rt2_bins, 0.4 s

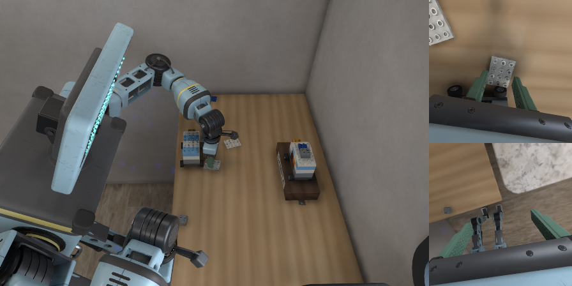R 377 -211 295, 0 0 -100, 0 -100 0, 110. L 442 343 38, 0 -1 -100, -12 -99 1, 46. Base. Camera 502 -498 1066, -4 67 -74, 100 6 0

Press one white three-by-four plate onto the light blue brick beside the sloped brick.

0 128 128 128 128 128 128 0 128 128 114 130 130 129 241 128 128 128
